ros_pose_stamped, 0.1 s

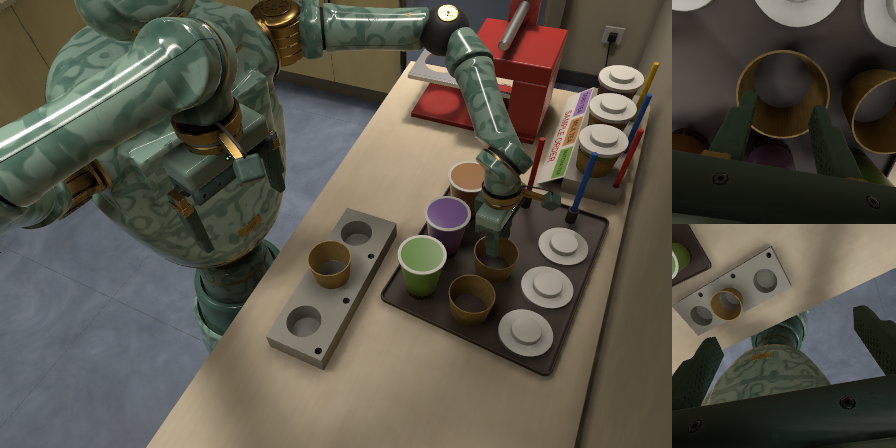R 391 -127 470, 0 0 -100, 0 -100 0, 110. L 551 291 97, 9 1 -100, 10 -100 0, 44. Base. Camera 794 -328 936, -49 42 -77, 74 66 -11
right_pose: {position: {x: 0.3914, y: -0.1265, z: 0.4696}, orientation: {x: 1.000, y: 0.000, z: -0.002, w: 0.000}}
right_gripper: {position: 0.1100}
left_pose: {position: {x: 0.5506, y: 0.2914, z: 0.0972}, orientation: {x: -0.998, y: -0.048, z: -0.046, w: 0.002}}
left_gripper: {position: 0.0443}
base: {forward: 0.0000, left: 0.0000, turn_left: 0.000}

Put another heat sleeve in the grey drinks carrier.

right_pose: {position: {x: 0.3913, y: -0.1266, z: 0.4696}, orientation: {x: 1.000, y: 0.000, z: -0.002, w: 0.000}}
left_pose: {position: {x: 0.5511, y: 0.2914, z: 0.0857}, orientation: {x: -0.998, y: -0.048, z: -0.046, w: 0.002}}
